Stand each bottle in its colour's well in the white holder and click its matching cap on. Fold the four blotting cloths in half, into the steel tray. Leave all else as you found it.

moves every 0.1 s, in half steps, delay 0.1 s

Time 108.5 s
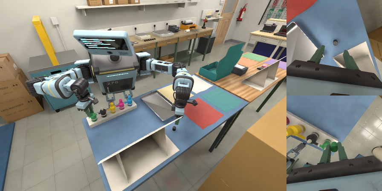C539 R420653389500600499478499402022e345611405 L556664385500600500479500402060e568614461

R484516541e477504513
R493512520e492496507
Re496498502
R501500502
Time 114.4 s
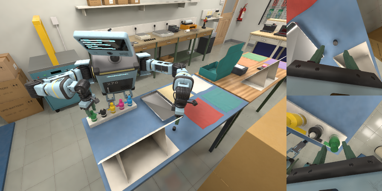C539 R416663399500600499478499402050e339616407 L556664385500600500479500402060e568615461

R500460500 L496522493
R498450496500494500500 L496530493500500500494
R495450491500488500500 L499532494
R488458470500482500500 L501530497
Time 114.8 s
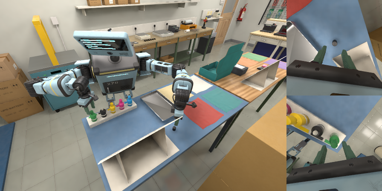C539 R416656398500600500480500402050e340614407 L555668384500600500478500402049e568617460

R477468446500476500500 L500526500
R470476430500474500500 L500522500
R468482422500474500500e495500503 L500520500
R469490423500474500500e500500500 L500520500
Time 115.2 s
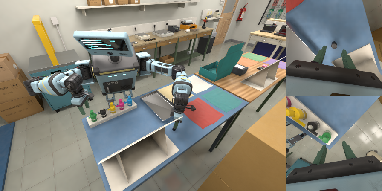C539 R412648388500600500496500400050e339613408 L555674383500600500478500402049e568619460

R472496429500474500500e502500499 L500520500
R475500434498474501500 L500520500
R478498435498474501500 L500520500
R479500436498474501500 L500520500
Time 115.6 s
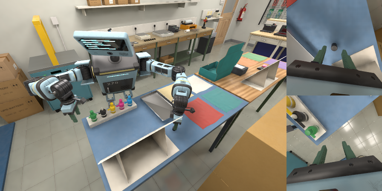C539 R406646372500600500516500401050e340613407 L555678383500600500478500402049e568621460

R479502436499474498500 L502520499
R479500436499474498500 L502518499
R480500438498474501500 L500518500
R482500439498474501500 L500518500
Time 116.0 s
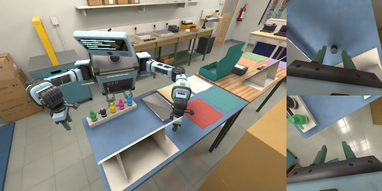C539 R401646358500600500535500406050e343614405 L556682383500600500479500402049e568623459

R483500441498476501500 L500518500
R487500452499480498500e522490490 L500514500
R491500466499486498500 L500508500
R495500482
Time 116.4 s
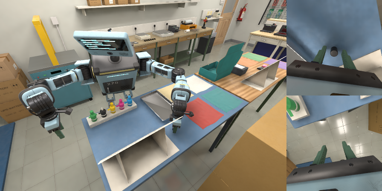C539 R397646346500600501551501414050e348613403 L556686383500600500479500402049e568625459

R500500496498498501500 L498502501
hold
hold
R500500500 L502500499500500500460
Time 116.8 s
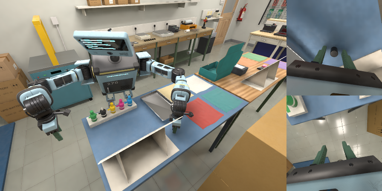C539 R397646344500600500554500416050e349613402 L555686383500600500478500402049e568625459

L500500500500500500460
L500500500500500500460
L500500500500500500470
hold
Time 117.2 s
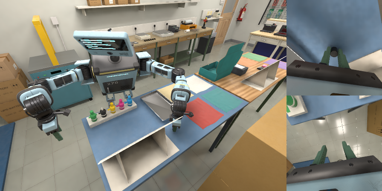C539 R397646344500600500554500416050e349613402 L555686383500600500478500402022e568625459

hold
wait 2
R500494500e504508495 L500494500
R500478500e510518492 L500478500e499496503
R500462500498500501500e518516490 L500458500e497492504
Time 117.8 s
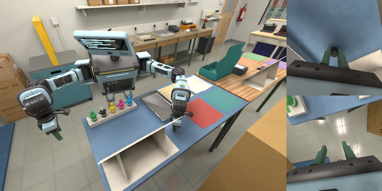C539 R397645344500600500553500416050e350613402 L556685383500600500478500402022e568625459

R500450500e520504491 L502448499499500498500e495484503
R500450500e517486498 L502450499e494476501
R500462500e510474501 L500464500e492478502
R500468500e505466504 L500468500e491478500
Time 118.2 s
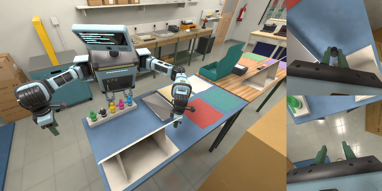C539 R397635344500600499553499415050e353614400 L556674383501600499478500402022e567621460

R500478500e503468505 L498478501e489480501
R500494500e502482504 L499496503503500501500e491492500
R501504497502500499500 Le495502498
hold
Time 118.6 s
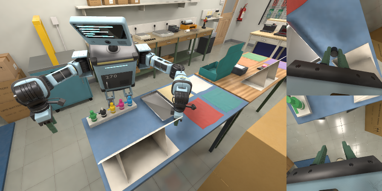C539 R397631344500600499553500415050e354607401 L556671383500600501478501402022e565617460

R500496500
L500496500
L496496502
L486486512500496500500
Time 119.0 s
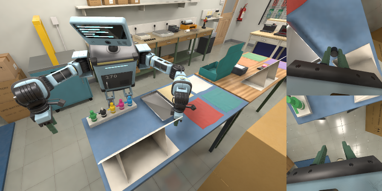C539 R397631344500600500553500415050e354608401 L555671384500600501478501402022e565618460

L475472525498494501500
L460456538498490501500
L446450546501488502500
L438456546501488502500
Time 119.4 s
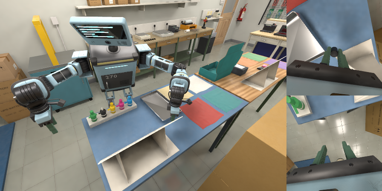C539 R397631344500600500553500415050e354608401 L549664390500600499484499401022e569617464

L438466541501486502500
L436476533501484502500
L430484527501482502500
L424488519500480500500
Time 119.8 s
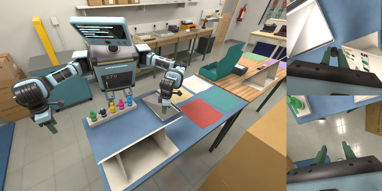C539 R397631344500600500553500415050e354608401 L535658398500600499495499400022e571614467

L421488514500478500500
L417488507501480502500
L412490503501480502500
L408492498500480500500
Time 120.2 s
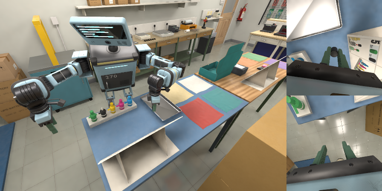C539 R397631344500600500553500415050e354608401 L518655401500600499511499401022e567614461

L406492495500480500500e451488452
L404494491500480500500
L404494491501480502500
L402494492501480502500
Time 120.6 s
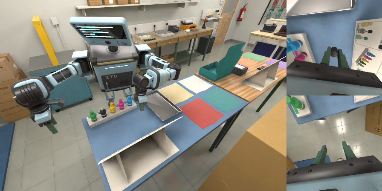C539 R397631344500600500553500415050e354608401 L497654400500600499526499403022e556612451

L402494492500478500500
L401496495500478500500
L403498499498480501500
L407498501498480501500
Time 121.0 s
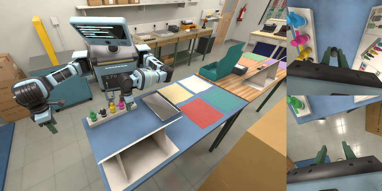C539 R397631344500600500553500415050e354608401 L476652399500600500541500409022e541611442

L409498505500480500500
L410498511500484500500
L413502516500490500500
L416506521
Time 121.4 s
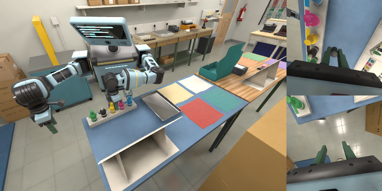C539 R397631344500600500553500415050e354608401 L456652401500600500553500415022e525610436

L416508526
L418510529
L422514532
L437512526
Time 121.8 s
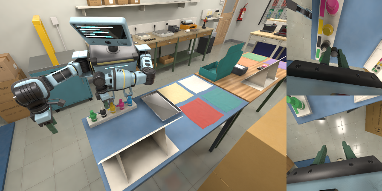C539 R397631344500600500553500415050e354608401 L438654407501600500554500416022e511610433

L455508518
L478502510
hold
L500500500
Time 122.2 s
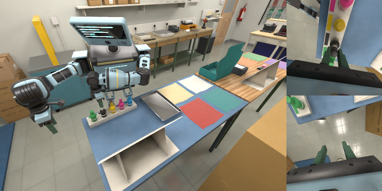C539 R397631344500600500553500415050e354608401 L430656410500600500554500416022e503611433

hold
hold
L503504496
L504506495
L504508498
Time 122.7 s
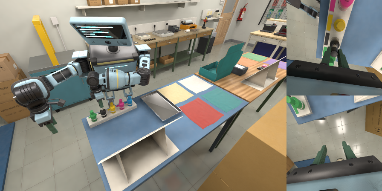C539 R397631344500600500553500415050e354608401 L430656410500600500554500416022e503611433

L502510499
L500510500
L500508500
L500508500
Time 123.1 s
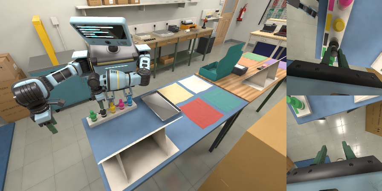C539 R397631344500600500553500415050e354608401 L430658409500600500554500416022e503612433

L500510500
L500510500
L500508500
L500508500
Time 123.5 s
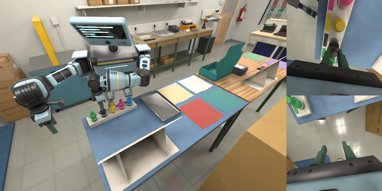C539 R397631344500600500553500415050e354608401 L430660409500600500554500416022e503613433

L500510500
L500510500
L500508500
L500508500
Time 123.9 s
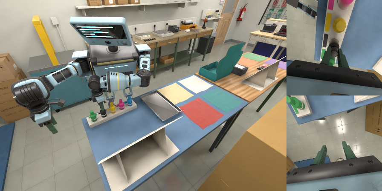C539 R397631344500600500553500415050e354608401 L430662409500600500554500416022e503614433

L500508500
L500510500
L502512499
L502516499
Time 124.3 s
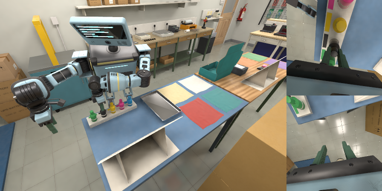C539 R397631344500600500553500415050e354608401 L430663409500600500554500416022e503615433

L502518499
L502522499
L502526499
hold
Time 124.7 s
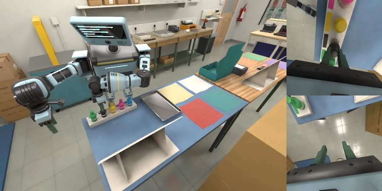C539 R397631344500600500553500415050e354608401 L430663410500600499554500416022e503615433

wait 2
L502512499
L502502499
L502496499
L502490499
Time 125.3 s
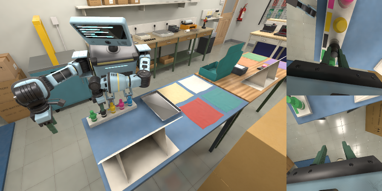C539 R397631344500600500553500415050e354608401 L430664409500600500554500416022e503615433

L501490502
hold
L500498500
hold
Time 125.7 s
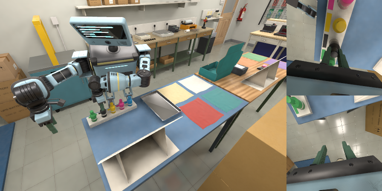C539 R397631344500600500553500415050e354608401 L430662409500600500554500416022e503614433

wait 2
L500506500
L500510500
L500508500
hold
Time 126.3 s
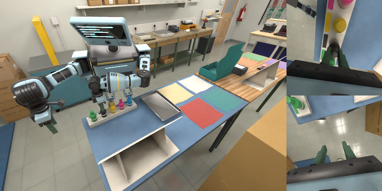C539 R397631344500600500553500415050e354608401 L430663409500600500554500416022e503615433

hold
L500500500500500500539
hold
hold
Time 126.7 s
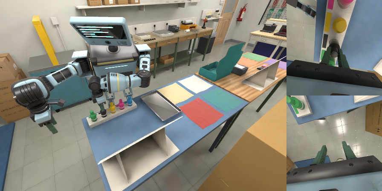C539 R397631344500600500553500415050e354608401 L430664409500600500554500416030e503615433

hold
hold
hold
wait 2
R510502506500500500511 L500476500
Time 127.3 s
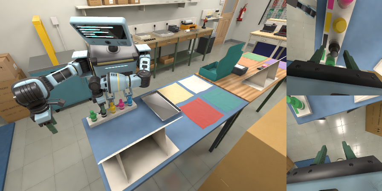C539 R397631344500600500553500415050e354608401 L430664409500600500554500416061e503615433

R520504512e500496500 L500450500
R531508519500502500500e498492501 L503444501
R541510525500504500500e502488499 L508452502
R549512530500504500500e504486498 L532466500500504500500
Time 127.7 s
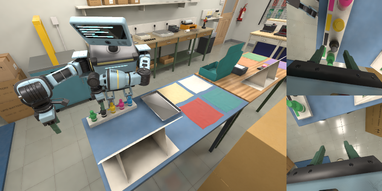C539 R401632346500600500553500415061e354607401 L430656409500600500554500416061e503611433

R553512534500504500500e501480502 L558480502
R557514537500504500500e506480499 L585488505500504500500
R560514538500504500500e509474500 L601490508500506500500e601476517
R559518541e515480498 L607494512500506500500e605472524
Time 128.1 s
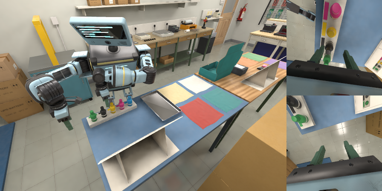C539 R412635353500600499550499414061e355603401 L442650410500600499551499414061e514609434

R559512541500504500500e520484496 L601492513500506500500
R560520542502504499500 L589502517
R561514540502504499500 L580500517502504499500
R560514542500504500500 L574500518502506499500
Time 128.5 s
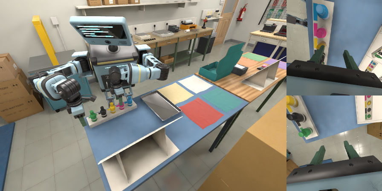C539 R425638362500600499548500412061e359601400 L464649413500600499548499412061e536605440

R561514544500506500500 L574500518
R561514544500506500500 L574500518500504500500
R562514546500504500500 L574502518500504500500
R563514548500504500500e542498493 L572502519500504500500
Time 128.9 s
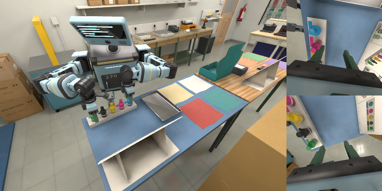C539 R438642372500600500544500410061e367602398 L480649417500600499545499411061e550607447

R561514548500504500500e544498494 L571500520502506499500
R561514548500504500500e547502494 L571500520502506499500
R562514550502504499500e548502496 L570502519500504500500
R562516550502504499500e551504497 L570504519500504500500
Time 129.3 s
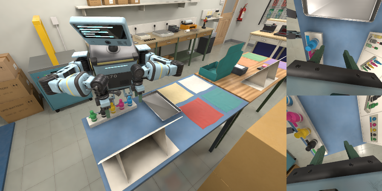C539 R452645383499600499542500409061e376602397 L496649421500600500541500409061e563609457

R563514552500506500500e555502500 L569504521500504500500
R564514554e558500502 L567504522500504500500
R565514555500504500500 L567504522499504498500
R565516555500506500500 L567508522501506497500
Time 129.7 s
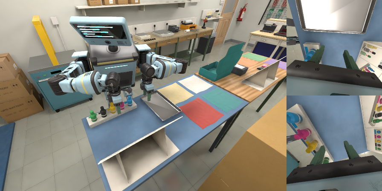C539 R466648394500600500538500408061e389602396 L511650425499600499538499408061e573610470

R565514555 L565508523502506499500
R566514557500504500500 L565508526500504500500
R565514560500506500500 L563508527500504500500
R565512560e566498521 L561508528500504500500
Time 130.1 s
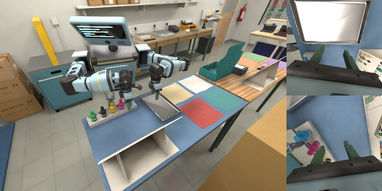C539 R480651407499600500535500406061e403604399 L525652430500600499535499406061e580612483

R567514559499504498500 L559510529500504500500
R569514562500504500500 L558512530500504500500
R566514562500504500500 L555514529500504500500
R552510549500504500500 L544512526502504499500
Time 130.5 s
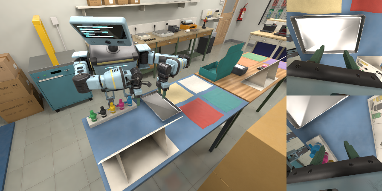C539 R495654420499600500532500405061e419604404 L538654437500600499531499405061e585613497

R535506533 L529508519
R518504515 L514502508
hold
R500500500
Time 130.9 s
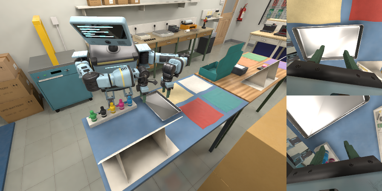C539 R503656428499600500530500405061e428605409 L545656441500600500530500405061e587613505

hold
hold
B499503503
B498509508
B497515514
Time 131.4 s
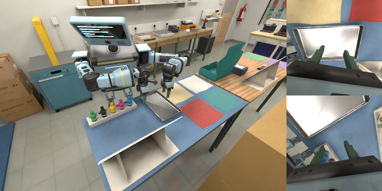C539 R503656428499600500530500405061e429605409 L546656441500600500530500405061e587613505

L504502503498500501500 B495520519
L503502501 B494525523
B493529527
B492532530
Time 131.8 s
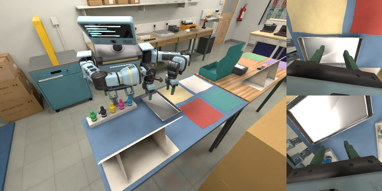C539 R515656436499600500535500406061e442605413 L557656451500600500535500406061e594613518

B492534532
L501500502 B492535533
B492535533
B492533531
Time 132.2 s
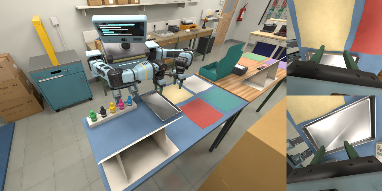C539 R535656452499600500544500410061e464605422 L575656471500600499544500410061e606613541

B492530528
B493527525
B495523521
B496517517
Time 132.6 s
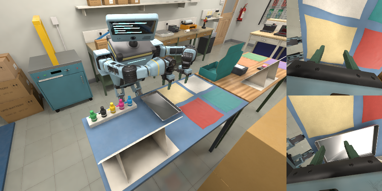C539 R552656468499600500552500414061e484605432 L590656490500600499552499414061e615613563

B497511511
B499505505
hold
hold
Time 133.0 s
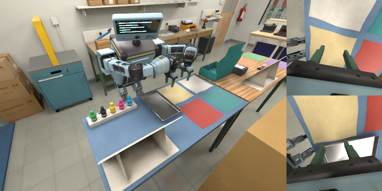C539 R558656475499600499555500416061e491605436 L595656499500600499555499416061e618613572

hold
hold
R499516503 L499516503
R497534504 L499534503
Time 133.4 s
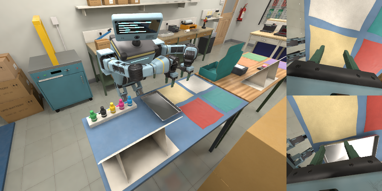C539 R558656475499600500555500416061e491605436 L595656498500600499555500416061e618613571

R498552505500502500500 L500550504
R498560505 L501560506500502500500
R498566505 L500566504
R499566503 L499566503
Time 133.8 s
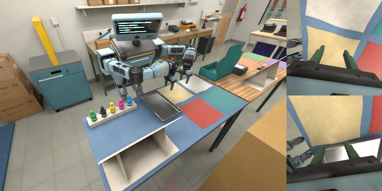C539 R558666476499600500554500416061e491611436 L595666499500600500554500416061e617617573

R499568503e498532501 L498568501
R500566500e498528501 L500564500
R500552500 L500552500
R500534500 L500536500
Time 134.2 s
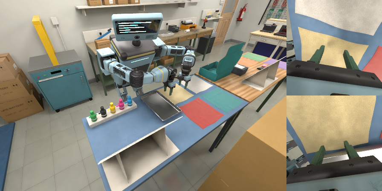C539 R558680476500600500554500416061e492618436 L595680500500600500554500416061e617621574

R500518500 L500518500
hold
hold
L500498500502500499500
